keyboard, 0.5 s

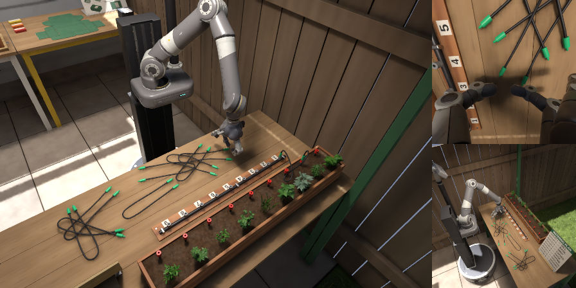R 111 975 951, 2 100 0, -50 1 87, 23, tips 0 -25 158, 30 125 157, 0 22 160, -30 122 159. Base. Camera 1873, 3 70 71, 100 -4 0

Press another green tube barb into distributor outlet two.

> a10 f32 s6 i5 e22 j1 x1
